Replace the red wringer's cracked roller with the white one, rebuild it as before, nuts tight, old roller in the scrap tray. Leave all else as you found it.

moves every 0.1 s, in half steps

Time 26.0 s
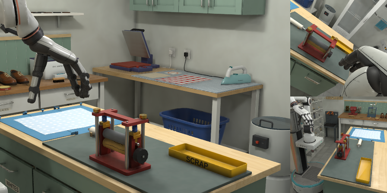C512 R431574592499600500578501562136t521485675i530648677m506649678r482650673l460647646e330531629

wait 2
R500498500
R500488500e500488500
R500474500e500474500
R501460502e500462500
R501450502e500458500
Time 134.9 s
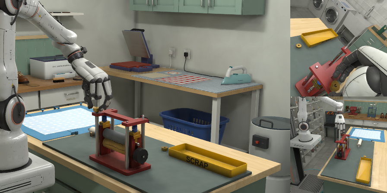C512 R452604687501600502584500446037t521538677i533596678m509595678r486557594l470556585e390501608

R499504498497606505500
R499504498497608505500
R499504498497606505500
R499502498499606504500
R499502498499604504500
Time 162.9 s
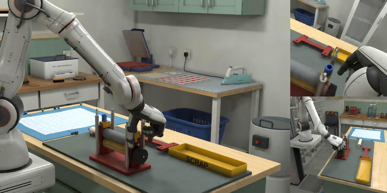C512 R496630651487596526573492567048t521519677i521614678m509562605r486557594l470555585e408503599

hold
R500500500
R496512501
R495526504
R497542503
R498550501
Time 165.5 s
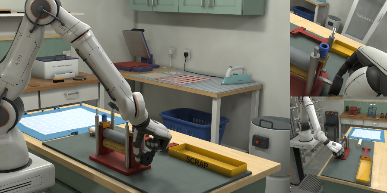C512 R502642645486596526573492568030t521531676i522602678m509562593r486558583l470558575e421508599

R534500457497500503500m500501496r500501497l500501497
R534504451491502511500
R531510448484502517500m500501498r499502498l500501498
R527516447477500523500
R525520447475500528500
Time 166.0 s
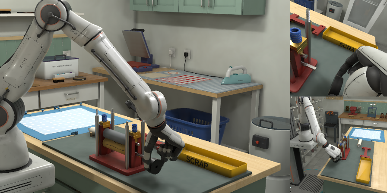C512 R510645631472595513573512568031t521531676i522602678m509564589r486560580l469560572e430512596

R519524457479502522500
R512528468483500515500
R504530484
R501528498496500501500
R498518501
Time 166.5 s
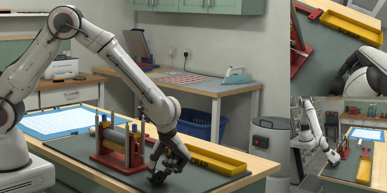C512 R512653625462593505571526565031t522530677i522602678m509564589r486560580l469560572e439518596

hold
hold
R498498501500500500500
hold
R498500501
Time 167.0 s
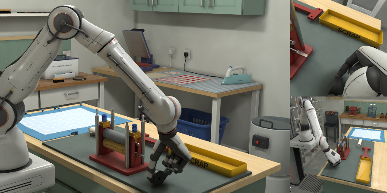C512 R512653625462593504571526565031t522530677i522602678m509564589r486560580l469560572e439518596

hold
hold
R498498501
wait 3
Rt502521496i502480496r500501499l500499500
R498502501t500507499i500493499r501500500l499500500
R496504501t500499500i500501500
Rt500499500i500501500
Rt500499500i500502500
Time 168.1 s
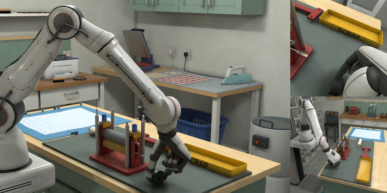C512 R512653625463593504571526565035t522528677i522604678m509564589r487560580l468560572e439518596

Rt500499500i500502500r499500500l501500500
Rt500495500i500506500m500499502r499499502l501499502
Rt500493500i500506500m500499508r500496504l501499504
Rt500495500m500499508r500498508l502497507
Rm500500509r500499506l502496506
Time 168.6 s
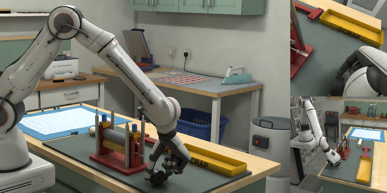C512 R512653625462593504571526565044t522521677i522611678m509562597r486557586l469557578e439518596

Rm500500508r500500504l501498506
Rm500500507r500500503l500499505
R498494499r500500503l500500503
R498480499r500500503l501500502
R498458501r500500503
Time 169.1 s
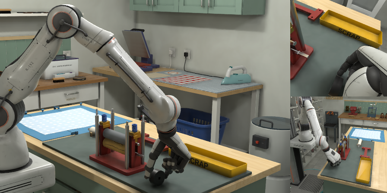C512 R512651625462593504571526565044t522521677i522611678m509562605r486557591l470555584e438517596

R498430501r500500503
R498406501l500500501
R497394503499504498500
R492390508497510497500
R484396517494520493500
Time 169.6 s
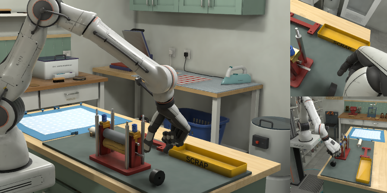C512 R511625626466594505576524560044t522521677i522611678m509562605r486557594l470555585e424509597

R480400524493530490500
R475422530490536488500
R476442532489536489500
R478462531489534491500t500501500
R479472529489532491500
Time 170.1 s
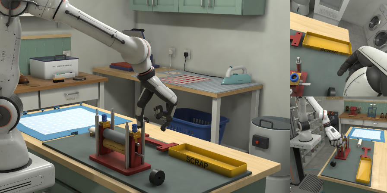C512 R506609634479598506594519530044t522521677i522611678m509562605r486557594l470555585e398501599

R482482526488530493500
R482486526488528495500t499500500
R482488526488528495500
R482488526488530495500
R483488530486532494500
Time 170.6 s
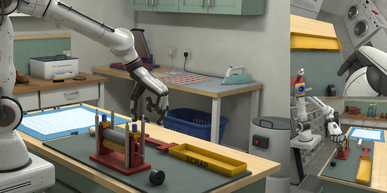C512 R502605640486599500599514501044t521522677i522611678m509562605r486557594l470555585e389501598

R481488534484536496500
R476486540479544498500
R473482545475552499500
R474482549473554499500
R475484551474556503500
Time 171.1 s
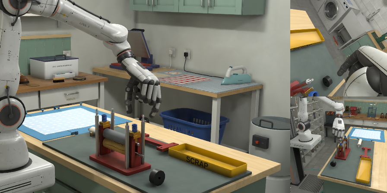C512 R496600651487598486589505455044t521522677i522611678m509562605r486557594l470555585e396501605

R476490548475554507500
R478498541476548511500
R482520532482538511500
R485540521488526510500
R492546508493514506500
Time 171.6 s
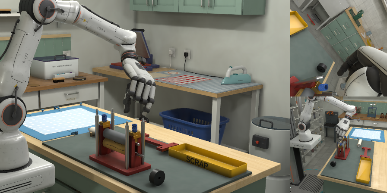C512 R491604659476594476568499427044t521522677i522611678m509562605r486557594l470555585e412508623

R496542501
R498524499
hold
hold
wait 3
R496498495
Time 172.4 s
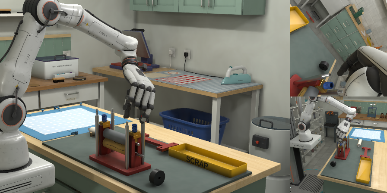C512 R491608659475594476568499426044t521522677i522611678m509562605r486557594l470555585e414510626

hold
hold
hold
R501510498503498497500t500504500i500497500
R503522495509498493500t500509500i500492500
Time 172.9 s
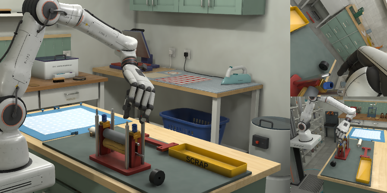C512 R491609659476594477568499427043t521522677i522610678m509562605r486557594l470555585e414510625

R503542495509498493500t500507500
R501554496t500507499i500493499m500500499r500500499l500500499
R499552496t500501500i499499500m500499500r499500500l501500500
R499536498t500504500i499496500m500500501
R499518498m500500501
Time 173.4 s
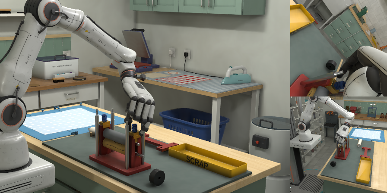C512 R491621659479596480569500427030t521531677i521602678m509562605r486557594l470555585e415511626

R499506498t501505499i501494499m500500499l500500499
Rt501516497i502485497m500500496r500501496l500500497
Rt500502500i500497500m499500500r501500500l500500499
Rt499496501i499504501m500500502l500500501
Rt500498502i499502502r500500502
